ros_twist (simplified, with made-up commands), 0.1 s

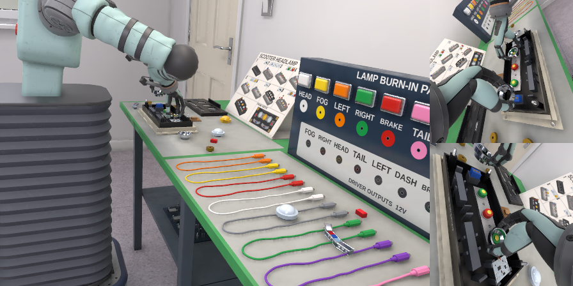R 412 -9 43, 0 0 -100, 79 62 0, 45, tips 13 11 105, 18 67 105, 4 70 105. L 393 163 99, 0 0 -100, -58 82 0, 38, tips 13 -14 105, 18 -64 105, 3 -66 105. Base. Camera 34 -1283 381, 38 87 -31, 92 -37 7

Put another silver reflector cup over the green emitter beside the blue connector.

right_twist: {linear: {x: 0.000, y: 0.000, z: 0.000}, angular: {x: 0.00, y: 0.00, z: 0.00}}
right_gripper: {position: 0.056}
right_thumb: {thumb_x: 0.000, thumb_y: 0.000, thumb_z: 0.000}
right_index: {index_x: 0.000, index_y: 0.000, index_z: 0.000}
right_middle: {middle_x: 0.000, middle_y: -0.014, middle_z: 0.000}
left_twist: {linear: {x: 0.000, y: 0.000, z: 0.000}, angular: {x: 0.00, y: 0.00, z: 0.00}}
left_gripper: {position: 0.023}
left_thumb: {thumb_x: 0.000, thumb_y: 0.000, thumb_z: 0.000}
left_index: {index_x: 0.000, index_y: 0.000, index_z: 0.000}
left_middle: {middle_x: 0.000, middle_y: 0.000, middle_z: 0.000}
cmd_vel: {linear: {x: 0.000, y: 0.000}, angular: {z: 0.00}}
